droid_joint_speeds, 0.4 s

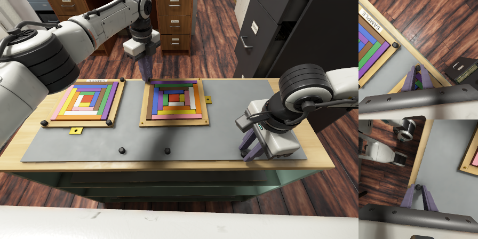R joints 103 52 -114 131 -93 75 -22, 332 -194 29, 0 0 -100, 98 18 0, 26. L joints 86 3 -83 28 77 -89 -99, 652 150 42, 4 7 -100, 83 -56 0, 17. Torso joints 304. Base. Head 2 55. Camera 142 2 462, 58 2 -82, 3 -100 0

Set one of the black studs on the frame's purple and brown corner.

[0.00, 0.00, 0.00, 0.00, 0.00, 0.00, 0.00, 0.79, -0.01, 0.10, 0.00, 0.18, 0.00, -0.02, 0.08, 1.00, 0.000, 0.000, 0.000, 0.000, 0.00, 0.00]
